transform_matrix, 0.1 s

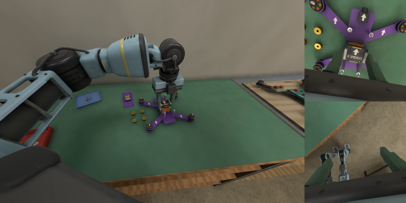R 366 -339 205, 0 0 -100, 0 -100 0, 110. L 549 79 68, -1 -1 -100, 57 -82 0, 50. Base. Head 19 44. Camera 217 27 384, 68 24 -69, 33 -95 0
right matrix: 1.000 0.000 0.000 0.366 0.000 -1.000 0.000 -0.339 0.000 0.000 -1.000 0.205; gripper: 0.110
left matrix: 0.820 0.572 -0.007 0.549 0.572 -0.820 -0.006 0.079 -0.009 0.001 -1.000 0.068; gripper: 0.050
base: 0.000 0.000 0.000
head: 0.332 0.761

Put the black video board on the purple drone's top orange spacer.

left matrix: 0.820 0.572 -0.007 0.549 0.572 -0.820 -0.006 0.079 -0.009 0.001 -1.000 0.063; gripper: 0.048
